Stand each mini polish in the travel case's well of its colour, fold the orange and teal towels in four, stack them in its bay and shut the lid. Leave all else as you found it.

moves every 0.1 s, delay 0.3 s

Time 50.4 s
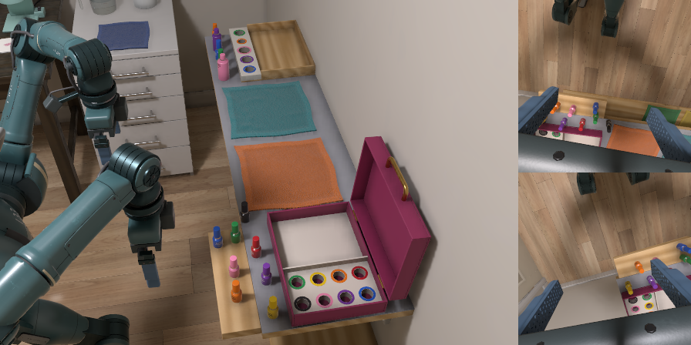C545 R455701400499600500491500600110e412659340 L427692460500600500491500600110e381661515

hold
B502502501
B508507502
B516514504
B524521506
B530526508
B535530509
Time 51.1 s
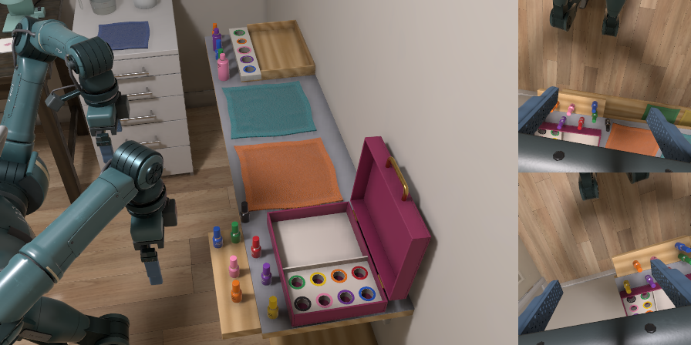C545 R457701402500600500490500600110e413659342 L428692462501600500490500600110e382661516

B538533509
B539534510
B538533510
B535531509
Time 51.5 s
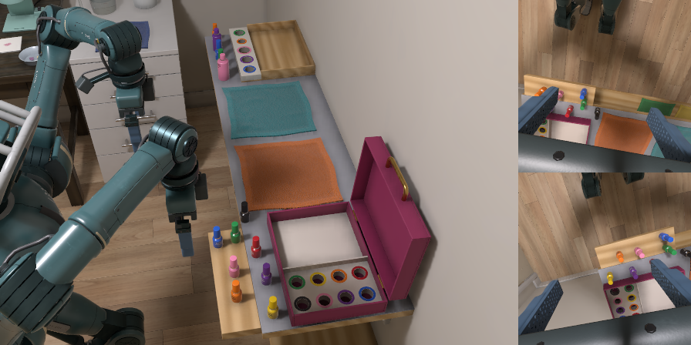C545 R470701418499600500488500599110e426659355 L440692477501600500488500599110e391661529

B531527508
B525522507
B519516505
B511509503
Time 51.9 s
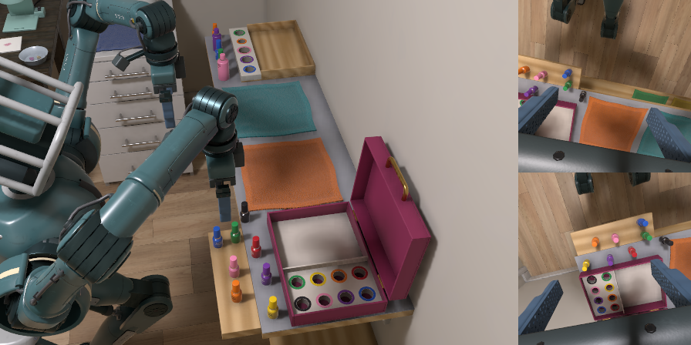C545 R485701438499600500485500599110e443659374 L453692496500600500485500599110e403661547

hold
hold
hold
hold
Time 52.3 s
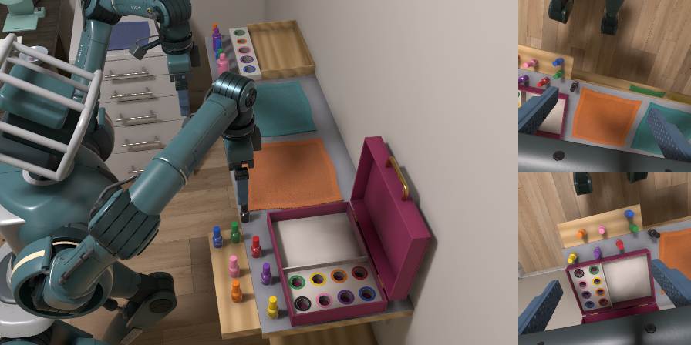C545 R491701447499600500483500599110e452659384 L458692504500600500484500599110e409661556

hold
hold
R501505502500500499495
R503512504501500497485
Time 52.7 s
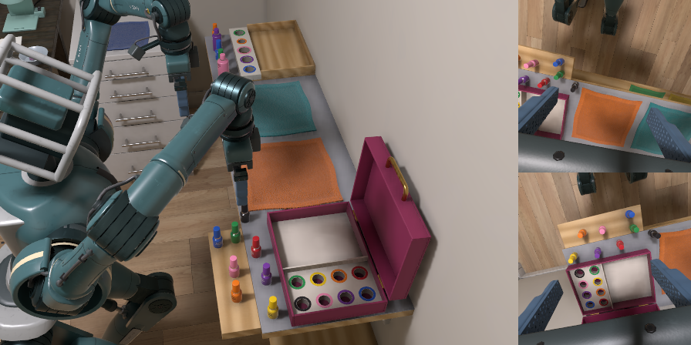C545 R491701446499600500483500599110e451659383 L458692504500600500484500599110e409661556

R505520506501500494500
R507527508501500492480
R509534511502500491500e502501500
R510539513502500490478e502501502
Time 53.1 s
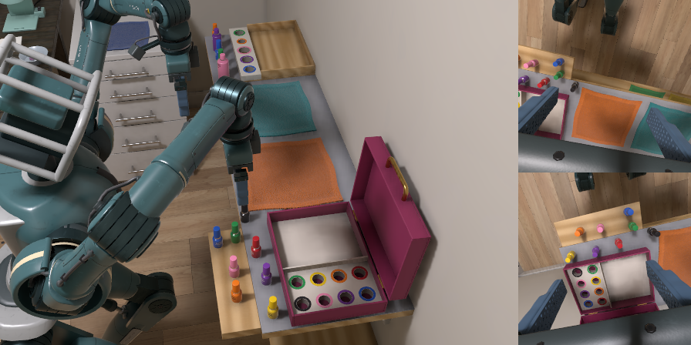C545 R492705447503600501483500599095e452659383 L458692504500600500484500599110e409661556

R510540514502500489500e503501505
R511541513502500488475e505502507
R510541512503500487500e510507505
R509540512503499487487e511507507
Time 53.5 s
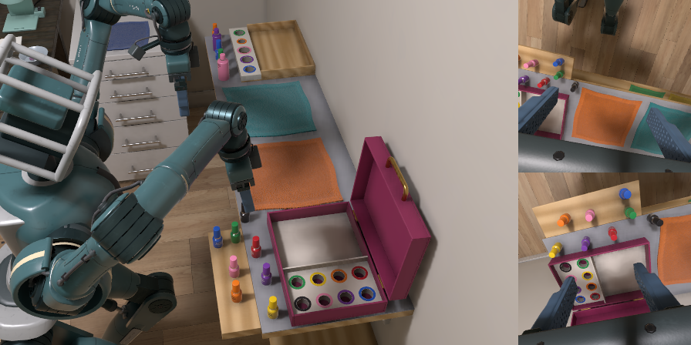C545 R495720452517599503484500599066e453660383 L458692504500600500484500599110e409661556

R507540510502500491500e510505513
R505541507501500495500e510505516
R503537504e510507514
R501531502e509507512
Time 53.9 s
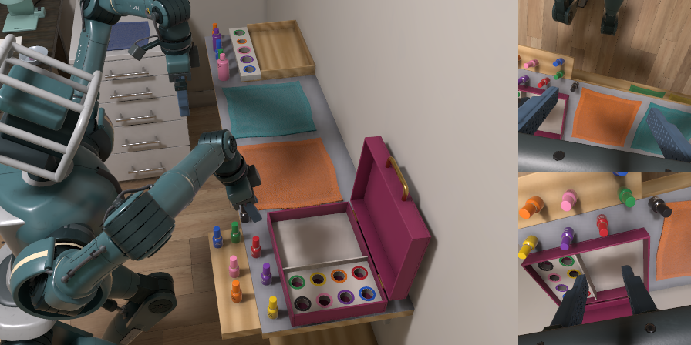C545 R500738458535594506483500599042e456662386 L458692504500600500484500599110e409661556

R501523501e509508507
R500515500e509508502
R500508500
R500502500
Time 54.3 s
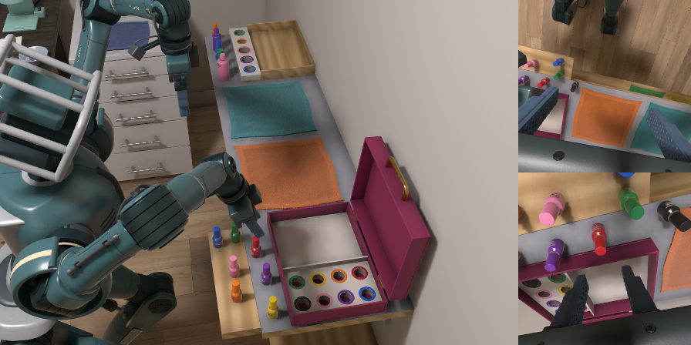C545 R501754459537593506483500599042e461665393 L458692504500600500484500599110e409661556

hold
hold
R500503500
R500507500500500500497
R500513499e508509500
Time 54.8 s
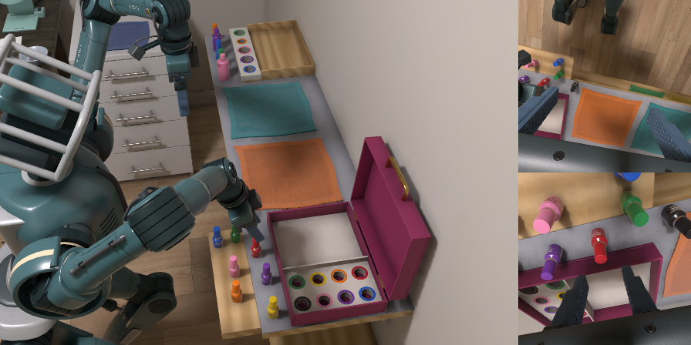C545 R501757459537593506483500599042e463667393 L458692504500600500484500599110e409661556

R500517499500500500497e512514498
R500519499e512513500
R500518500e511512501
R500514500e508510501
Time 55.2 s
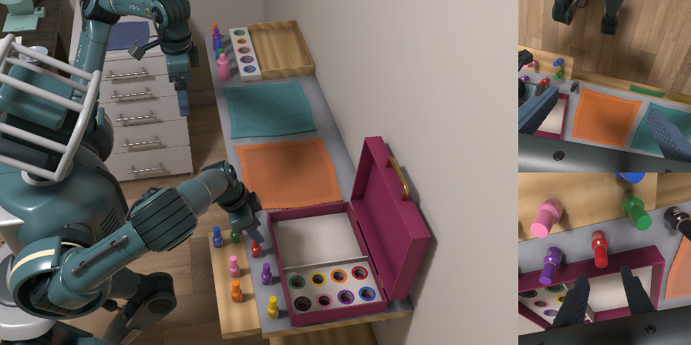C545 R501759459537593506483500599039e465669394 L458692504500600500484500599110e409661556

R500510500
hold
hold
R500500500
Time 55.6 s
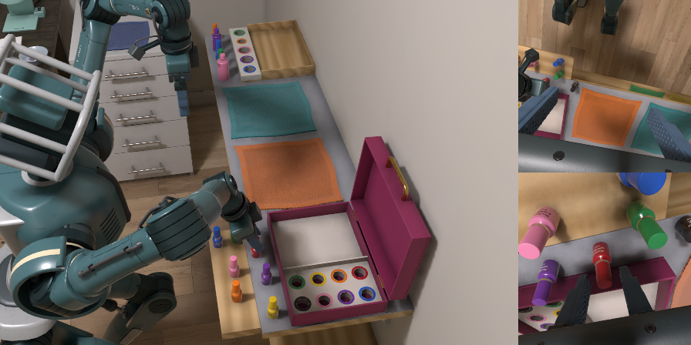C545 R501767459537593506483500599036e469674394 L458692504500600500484500599110e409661556

hold
R500500500500500500493
hold
R500500500500500500493
hold
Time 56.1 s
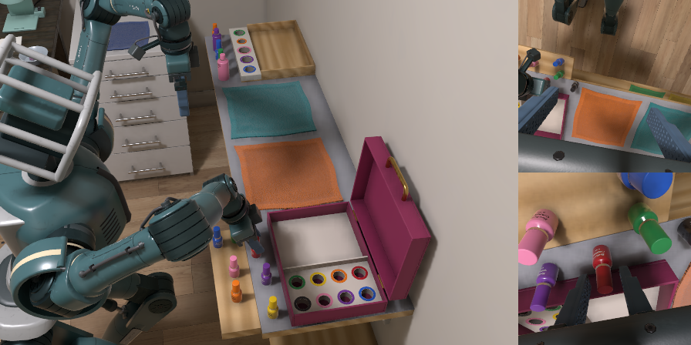C545 R501768459537593506483500599036e470675394 L458692504500600500484500599110e409662556

R500500500500500500493
hold
R500500500500500500493
hold
